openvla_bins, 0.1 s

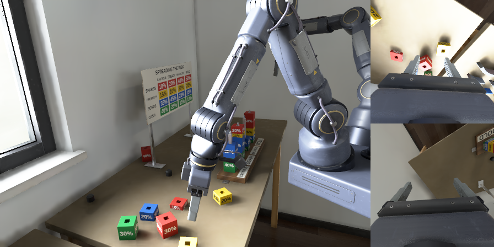R 536 -283 1413, -5 91 41, -76 24 -61, 110. L 23 212 649, -15 94 32, -14 30 -94, 63. Base. Camera 493, -6 -96 -29

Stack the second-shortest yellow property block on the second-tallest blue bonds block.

128 128 128 128 128 128 255 125 135 119 128 127 126 146 128 128 128
